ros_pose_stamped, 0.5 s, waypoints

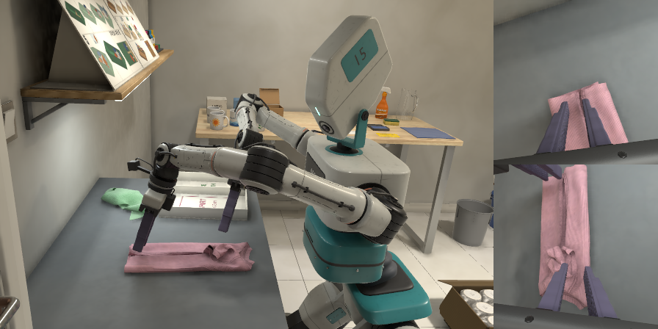R 389 -2 67, 29 38 -88, -14 -89 -43, 30. L 612 68 55, 32 2 -95, -14 -99 -6, 26. Base. Camera 451 1064 632, -10 -94 -33, -99 9 5
right_pose: {position: {x: 0.3890, y: -0.0018, z: 0.0670}, orientation: {x: -0.965, y: 0.099, z: -0.128, w: 0.208}}
right_gripper: {position: 0.0298}
left_pose: {position: {x: 0.6120, y: 0.0677, z: 0.0548}, orientation: {x: -0.984, y: 0.072, z: -0.160, w: 0.020}}
left_gripper: {position: 0.0256}
base: {forward: 0.0000, left: 0.0000, turn_left: 0.000}

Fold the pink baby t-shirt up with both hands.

right_pose: {position: {x: 0.4106, y: -0.0254, z: 0.0956}, orientation: {x: -0.972, y: -0.086, z: -0.155, w: 0.152}}
left_pose: {position: {x: 0.6113, y: 0.0923, z: 0.0865}, orientation: {x: -0.961, y: 0.224, z: -0.160, w: -0.038}}
